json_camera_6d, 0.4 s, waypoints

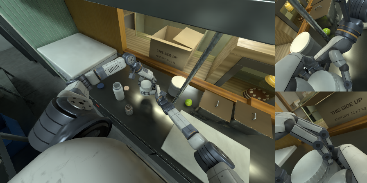R 59 -26 664, -82 -18 53, 48 -72 49, 79, tips 15 1 124, 20 96 125, 3 96 125, -13 96 122, -28 92 108. L 58 -44 625, 0 58 82, -100 0 0, 68, tips 16 -5 125, 21 -87 126, 4 -90 126, -12 -86 121, -28 -85 109. Head 37 54. Camera 650, 0 -58 -81
{"right": {"position": [0.059, -0.026, 0.664], "rotation": [-0.295, -0.665, -0.686, 0.482, -0.724, 0.494], "gripper": 0.079, "thumb": [0.015, 0.001, 0.124], "index": [0.020, 0.096, 0.125], "middle": [0.003, 0.096, 0.125], "ring": [-0.013, 0.096, 0.122], "little": [-0.028, 0.092, 0.108]}, "left": {"position": [0.058, -0.044, 0.625], "rotation": [0.000, 0.816, -0.579, -1.000, -0.002, -0.002], "gripper": 0.068, "thumb": [0.016, -0.005, 0.125], "index": [0.021, -0.087, 0.126], "middle": [0.004, -0.090, 0.126], "ring": [-0.012, -0.086, 0.121], "little": [-0.028, -0.085, 0.109]}, "head": [0.650, 0.950]}

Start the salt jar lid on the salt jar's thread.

{"right": {"position": [0.059, -0.027, 0.661], "rotation": [-0.295, -0.660, -0.691, 0.478, -0.728, 0.491], "gripper": 0.065, "thumb": [0.020, 0.065, 0.104], "index": [0.021, 0.056, 0.121], "middle": [0.005, 0.074, 0.123], "ring": [-0.012, 0.085, 0.122], "little": [-0.028, 0.092, 0.109]}, "left": {"position": [0.053, -0.045, 0.627], "rotation": [-0.742, 0.544, -0.391, -0.670, -0.611, 0.422], "gripper": 0.053, "thumb": [0.011, -0.023, 0.124], "index": [0.020, -0.078, 0.125], "middle": [0.005, -0.084, 0.126], "ring": [-0.011, -0.083, 0.121], "little": [-0.028, -0.086, 0.109]}, "head": [0.651, 0.950]}
